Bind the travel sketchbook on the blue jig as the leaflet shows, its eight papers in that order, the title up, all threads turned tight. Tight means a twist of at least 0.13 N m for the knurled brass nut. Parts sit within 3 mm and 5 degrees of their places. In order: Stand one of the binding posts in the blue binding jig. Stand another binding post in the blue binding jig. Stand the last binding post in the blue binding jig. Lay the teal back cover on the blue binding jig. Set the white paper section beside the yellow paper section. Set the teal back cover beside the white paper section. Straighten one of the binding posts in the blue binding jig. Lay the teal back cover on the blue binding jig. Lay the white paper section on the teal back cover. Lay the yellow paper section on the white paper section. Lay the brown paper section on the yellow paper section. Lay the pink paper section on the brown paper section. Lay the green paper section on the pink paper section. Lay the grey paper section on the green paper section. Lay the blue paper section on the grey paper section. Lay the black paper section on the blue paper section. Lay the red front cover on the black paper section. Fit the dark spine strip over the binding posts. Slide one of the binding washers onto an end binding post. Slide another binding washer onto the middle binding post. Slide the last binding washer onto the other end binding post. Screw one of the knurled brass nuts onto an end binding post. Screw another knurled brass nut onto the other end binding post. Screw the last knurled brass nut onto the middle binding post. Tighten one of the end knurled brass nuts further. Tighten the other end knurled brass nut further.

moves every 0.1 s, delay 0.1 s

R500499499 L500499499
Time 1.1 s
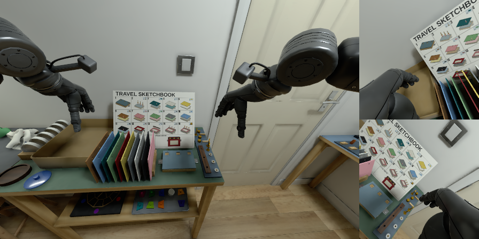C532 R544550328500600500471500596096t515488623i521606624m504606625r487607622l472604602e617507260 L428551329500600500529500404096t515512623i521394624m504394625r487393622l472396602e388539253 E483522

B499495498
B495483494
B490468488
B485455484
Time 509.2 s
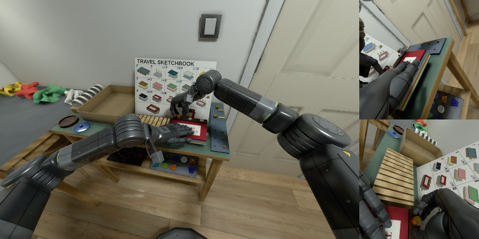C543 R500593355495600499413496549020t510530623i525565625m503563624r490541556l478541551e582558294 L495604318509599509423512438030t556396575i527357597m504346602r482355598l460377585e400585282 E504533

R500499499502465501500t504499501m502501501l501497504 Lm500523519
R500498499501483501500t504499501l501499506
Rr500500502 Lm499522518
Rr500500502l500500502 Lm499520517
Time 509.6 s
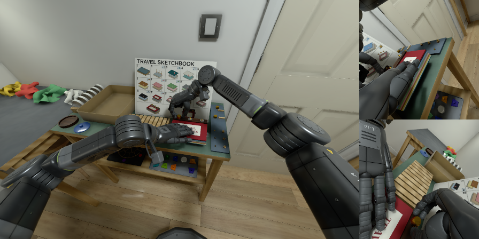C543 R500593355495600500401495511022t514528624i524565625m506565625r490540562l479539556e574559296 L495604318509599509423512438030t556396575i527357597m505347603r482355598l460377585e400585282 E504533

Ri500500501r500500502l500500502
Rr500500502 Lm500521517
Rm501501500r500500502l500500502 Lm500521517
Rr500500502
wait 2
Rt501505500i500494500m500495500
hold
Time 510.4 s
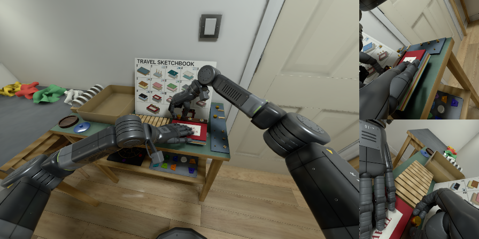C543 R500593355495600500401495511022t514528624i524565626m507566625r490540566l478539560e574559296 L495604318509599508422512438030t556396575i527357597m504347602r482355598l460377585e400585282 E504533

Ri500493499m500495500
Rt500504500i500498499m500495500
Rt500504499i499496499m500498499 Lm500521518
Rt501515495i498491497m499493496r500500498l501500498
Rt502520492i498488496m499491495r500500497
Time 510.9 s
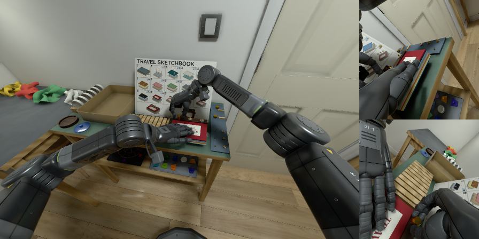C543 R500593355495600500401495512013t515532625i524560626m507561626r490540566l478539560e574559296 L495604318509599508422512438030t556396575i527357597m504347602r482355598l460377585e400585282 E504533

Rl501500497
R500499500500508500500t502519493i498488496m500490496r500500497l501500497
R500498500499526500500i497488496r500500497
R500498499498542500500t502520493r500500497l500500498e529491493
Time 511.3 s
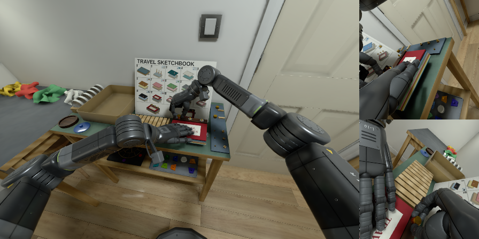C543 R500593355495600500401495514010t515534624i525559625m506560625r490540563l479539557e575559296 L495604318509599508423512438030t556396575i527357597m504347602r482355598l460377585e400585282 E504533

R501498499498549500500t503521492r500500497l500500498
R500499499498550500500t505523491i497488495m499488494l500500498e515489496
R500499500498552500500t508525490i497488495m499486493r500501497l500501498e500504500
R501499501497556500500t511527489i497488495m498484492l500501498 Lm500521519
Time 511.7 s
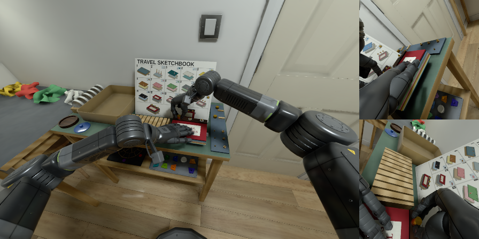C543 R500593355496600500424497565009t509535623i524556625m507561625r490540559l479539554e583556294 L495604318509599508423512438030t556396575i527357597m504347602r482355598l460377585e400585282 E504533

R501498502498544501500t514526489m498483492
Ri497491496r499501499l500501499
R502498502500508500500t516526489l500501499
R503498501 Lm500521518
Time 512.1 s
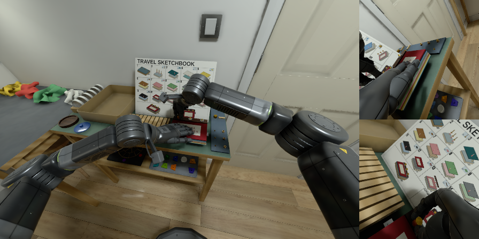C543 R500593355495600500469498595007t507536623i524554624m507562625r490541557l479540552e580557295 L495604318509599508422512438030t556396575i527357597m504346601r482355598l460377585e400585282 E504533

Rt517527488m498482491r500501499l500501499
hold
R501499500500500500500t518527488i498490496r500501499 Lm500521518
Rm501484492r500501499
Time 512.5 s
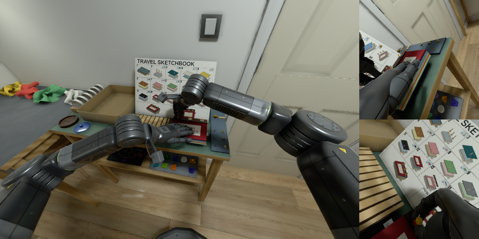C543 R500593355495600500470499595007t508536623i524555625m504561625r490542556l478542551e580556295 L495604318509599508422512438030t556396575i527357597m505346602r482355598l460377585e400585282 E504533

hold
Rt510526488i496489495 Lm500521518
Rt499520491i496488495m501482491
Rt493512494m501487494
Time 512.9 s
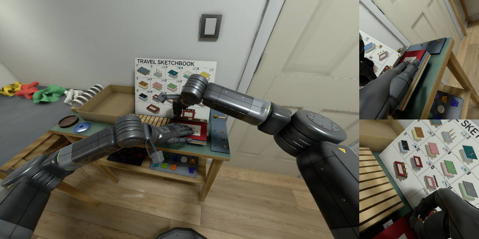C544 R499593355495600500470498595000t526549618i524553624m505558624r490543556l478542551e579556295 L495604318509599508422512438030t556396575i527357597m505346602r482355598l460377585e400585282 E504533

Ri498488495
Rt493510494i498488495 Lm498521518
Rt496507495i498490496m498489495r500500501l500500501
R503498498t494496500i500498499m499496498r500499502l501498502
Rt492482504i501509501m500504500r500498505l500499504
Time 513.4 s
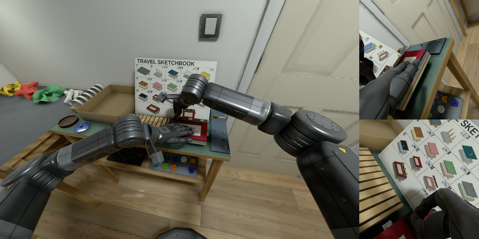C544 R500593355495600500471498596000t526549618i522555625m507558624r490543556l478542551e579556295 L495604318509599508422512438030t556396575i527357597m505346602r482355598l460377585e400585281 E504533

R504498498t492478505i502512502m500508501r500498508l500498505
R504499499500491500500t491479506i501510502m500506501r500499507l500499504
R504501500501471500500t489483504i500505500m500505500
R501501500502455500500t493492502m500501500r500500502l501500502e512504496
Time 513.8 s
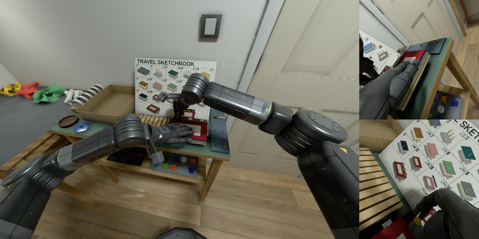C543 R500592355495600500468498595020t520531622i523566627m506564625r490540564l478540556e580556295 L495604318509599508422512438030t556396575i527357597m504346602r482355598l460377585e400585282 E504533

R501500500502449500500t497499501i500500499
R501499500502450500500t501503500r500500501l500500502
R501500500502450501500i501499500l500500502
R500500500503449501500e474504507
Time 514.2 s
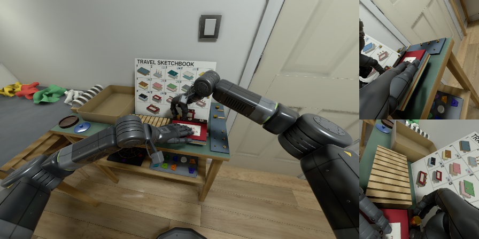C543 R500593355496600499420497559026t514525624i523567626m506565625r490540566l479539558e582559294 L495604318509599508422512438030t556396575i527357597m504347602r482355598l460377585e400586282 E504533

R499500500503460501500t500501500i500499500
R499498500502478501500t499501501 Lm500522518
hold
hold
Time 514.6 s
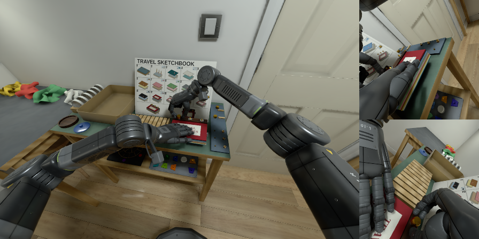C544 R500593355495600500401495512024t515527624i524566626m506565625r490540566l478539560e574559296 L495604318509599508422512438030t556396575i527357597m504347602r482355598l460377585e400585282 E504533

hold
R501500499
R502500499t500503500i500495500m500497500
Rt500506500i500493500m500495500 Lm500521517
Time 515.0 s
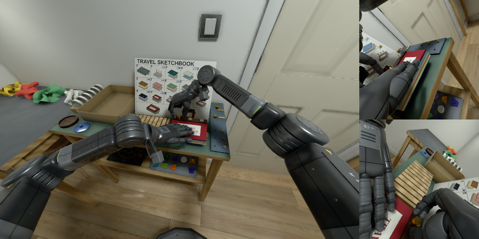C543 R500593355495600500401495512023t515528625i524566626m506565625r490540566l478539560e574560296 L495604318509599508422512438030t556396575i527357597m504347602r482355598l460377585e400585282 E504533

Ri500493499
R500500500t500506500i500495499m500495500
Rt500501500i500497499m500499500 Lm500522518
Rt501512496i499493498m500495498r500500499l501500499
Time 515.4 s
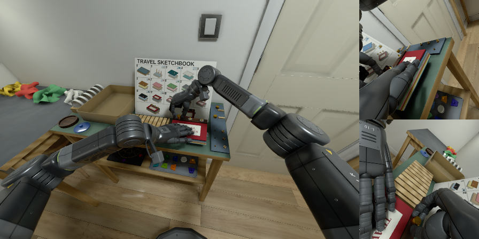C543 R500593355495600500401495512013t515532625i524560626m506561626r490540566l478539560e574560296 L495604318509599508422512438030t556396575i527357597m504347601r482355598l460377585e400585282 E504533

Rt502523491i498488496m500491495r500500497l501500497 Lm500523519
Rt503530487i497484494m499487493
R501500499500503500500r500500497
R500499499499518500500i496483494m499487494r500500497l500500498
R500499500498535499500l500500498e525494494 Lm500523519
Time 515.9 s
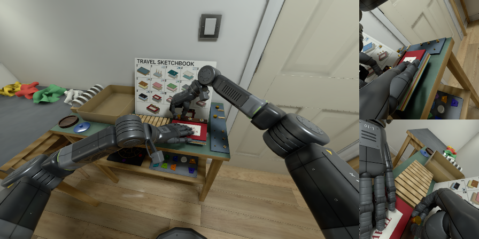C543 R500593355495600500401495513009t515535624i525559626m505560624r490540563l479539557e574560296 L495604318509599508422512438030t556396575i527357597m504347602r482355598l460377585e400585282 E504533

R500499500498547500500r500500497l500501498 Lm499523520
R501499500498549500500t507528488i497485494r500500497l501501498
R501499501499548501500e508499498 Lm500523520
R501499501499534500500t512526489i497488495r500501497l500501498 Lm500523519
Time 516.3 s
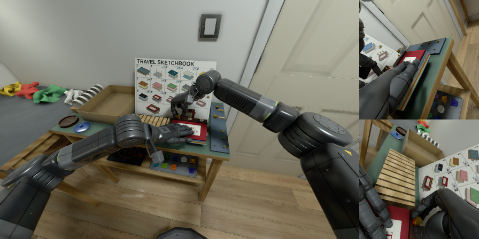C543 R500593355495600499420497560008t509536623i524557625m505560625r490540560l479540554e583557294 L495604318509599508422512438030t556396575i527357597m504347602r482355598l460377585e400585282 E504533

R501499501500517501500t514526489i496488495l500500498
R502499501500505500500t515528488m500485493l500500498
Rt516528488r499501499l500501499
R502499502i497488495 Lm500522519
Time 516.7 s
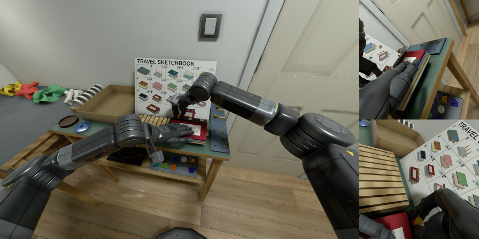C543 R500593355494600500441496581007t507536623i524555625m506561625r490541557l479541552e583557294 L495604318509599508422512438030t556396575i527357597m504347602r482355598l460377585e400585282 E504533

R501499500500500500500
Rt517528487m499484492r500502499
hold
Rt518528487 Lm500522518
R501499499500500500500
Rt519528487i496487494
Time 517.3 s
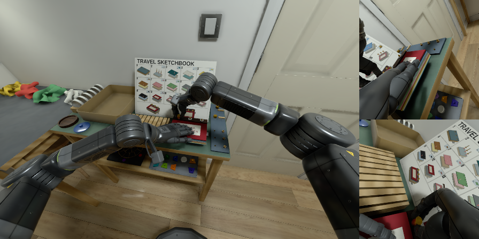C544 R500593355495600501441496581007t508536623i524555625m506561625r490543556l478542551e583558294 L495604318509599508422512438030t556396575i527357597m504347602r482355598l460377585e400585282 E504533

hold
R500499500
Rt512522491i497489495m499487494
R502499501t495506498i500497499m500495498 Lm500521518
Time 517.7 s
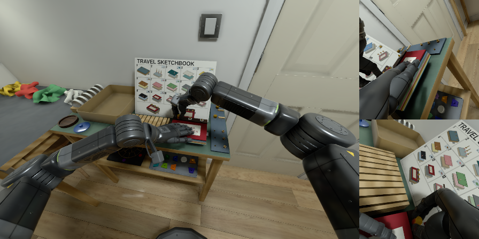C544 R500593354494600501440496580006t520538623i523555625m506561625r490543556l478542551e583558294 L495604318509599509423512438030t556396575i527357597m504347602r482355598l460377585e400585282 E504533

R504499501499501499500t489488504i501502501m501503501
Rt489487504i501503501m501504501
R505500501500498499500t489490503i501502500
R505500501501483500500t490494501i501502500e503499499
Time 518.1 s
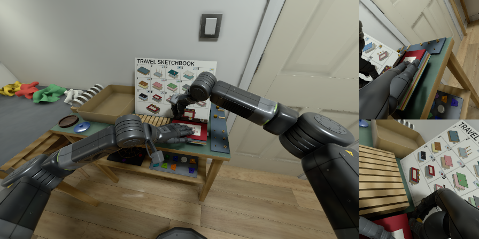C544 R499592355495600500441497581006t524539623i524557625m506562625r490543556l478542551e583557294 L495604318509599508422512438030t556396575i527357597m505346602r482355598l460377585e400585282 E504533

R503500501501466500500t491496499i500504500m500504500e500503500
R502500501502454500500t494494499i500508500m500505500r500498504l501498503
R501500500502450500500t498495500i500507499m500504500l500499502
R501499500502451501500t502497501i499505500m500500499r500498507l501498505e472502507
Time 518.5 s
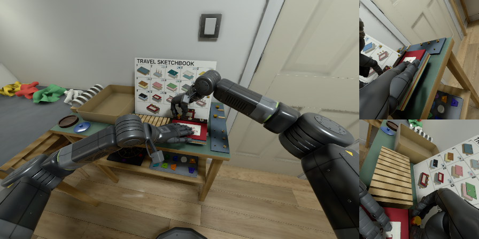C544 R500593355496600500417497555019t512530624i524562626m506566625r490543557l478542552e582558294 L495604318509599508423512438030t556396575i527357597m504346602r482355598l460377585e400585282 E504533

R500499499502465501500t503499501i499501500m500498500r500500504l500499503
Rt503500500i499499500r500500502
R500500499501496500500t502501500i500498500r500500502l500500502 Lm499522518
hold
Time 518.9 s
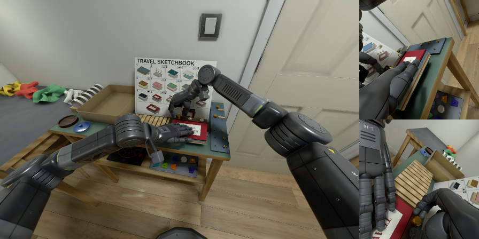C544 R501592355495600500401495512024t514527624i524567625m506566625r490541562l478540556e574559296 L495604318509599508423512438030t556396575i527357597m505346602r482355598l460377585e400585282 E504533

Rr500500502
Rt501504500i500496500m500495500r500499502l501499502
Rt500505500i500495500
Ri500495500m500494500
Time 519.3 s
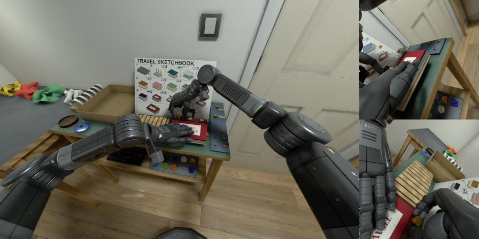C544 R500592355495600500401495511019t515529624i524564625m506563626r490540565l479539559e574559296 L495604318509599508422512438030t556396575i527357597m504347602r482355598l460377585e400585282 E504533

Rt500504500i500495500m500499500r500500501 Lm500521518
Rt500504500i500495500
Rt501504499i499498499m500496498
Rt502515495i498493497m499490496r500501498l500501498
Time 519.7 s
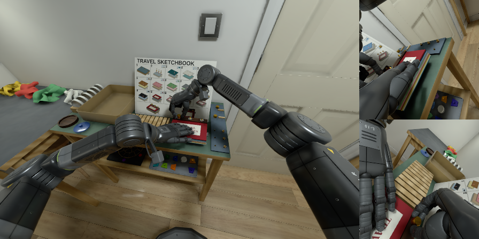C544 R500592355495600500401495512013t515532625i524560626m506561625r490540566l479539559e574559296 L495604318509599508422512438030t556396575i527357597m504347602r482355598l460377585e400585282 E504533

Rt503525490i498488495m499486494r500500497l500500497
R501499500500508500500l501500497
R501499500499524500500r500500497l501500497
R501499500498539500500t502524490m500487494r500500497
R501499499498546501500t503524490i497488495r500500497l500500498e525487494
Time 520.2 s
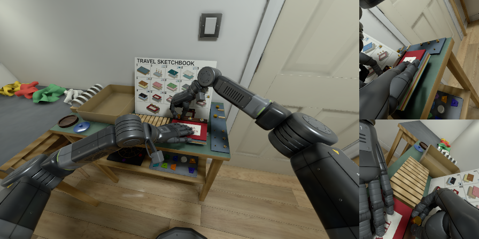C544 R500593355496600500405496530009t514534624i525558625m506559625r490540562l479539556e577559295 L495604318509599508422512438030t556396575i527357597m504347602r482355598l460377585e400585282 E504533

R501499500498547501500t505524490m499486494r500500497l500500498
R501499500498548501500t508526489i496488495m498484492l500501498
R501499501498541500500t511526489m498482492r500501497l500501498
R501498501499526500500
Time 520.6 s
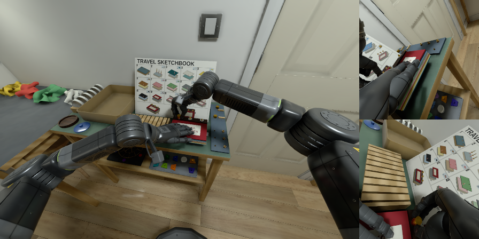C544 R500593355495600500438497578008t508536623i524557624m506560626r491540559l479540553e584554294 L495604318509599508422512438030t556396575i527357597m504347602r482355598l460377585e400585282 E504533

Rt514526489l500501499
Rm499482491r499501499l500501499
Rt516527489r499501499 Lm500522519
R501499500500500500500
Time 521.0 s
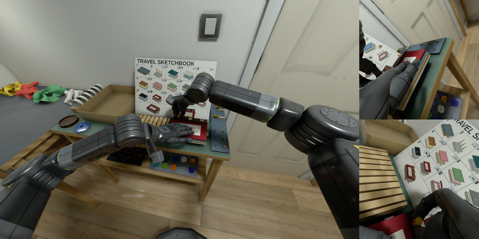C544 R500593355495600500450497586008t507536623i524555624m506560626r490541557l479541552e583552294 L495604318509599508422512438030t556396575i527357597m504346602r482355598l460377585e400585282 E504533

Rt517527488r500501499l500501499
hold
hold
R501499499500500500500t518528488r500501499
hold
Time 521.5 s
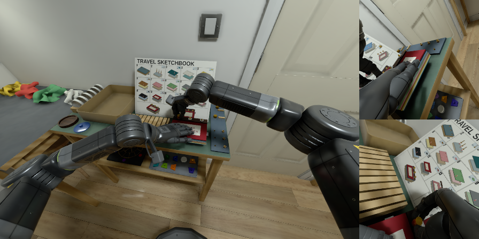C544 R500593355495600501449497586008t509535623i524556624m505560626r490542556l478542551e583552294 L495604318509599508423512438030t556396575i527357597m504347602r482355598l460377585e400585282 E504533

hold
hold
Rt505524489m500481490
Rt493515493i498488496m500484493
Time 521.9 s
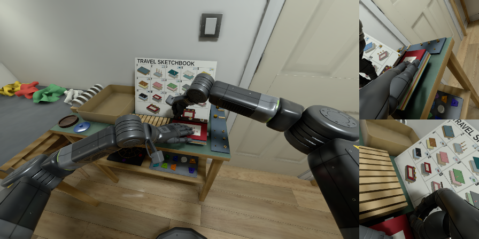C544 R500593355495600501449496586000t527548620i523556624m505558625r490543556l478542551e584552294 L495604318509599508422512438030t556396575i527357597m506346601r482355598l460377585e400585282 E504533

Ri498488495
Rt492512493 Lm498522519
Rt494511493i498487495
R504499499499501500500t493505496i499492497m500490494r500499502l500499501
R505499499t493490502i501503500m501499498r500499503l501499503 Lm498522520
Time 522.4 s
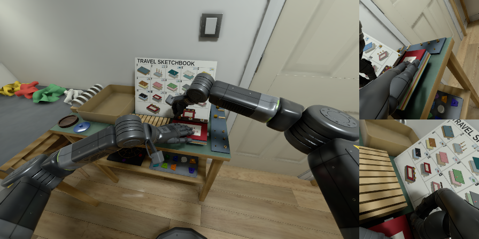C544 R499593354495600501449496586000t526549619i522556625m505557626r490543556l478542551e583552293 L495604318509599508422512438030t556396575i527357597m505346601r482355598l460377585e400585281 E504533

Rt491478505i501511502m501507500r500499506l500499505
R505499499499499499500t491481505i501507502m501503500r500499505l500498505
R505500500500485499500t489477506i501507502m501506500l500499503 Lm498524520
R503501501500468500500t489484503i501503500r500500502l500500502 Lm499525520
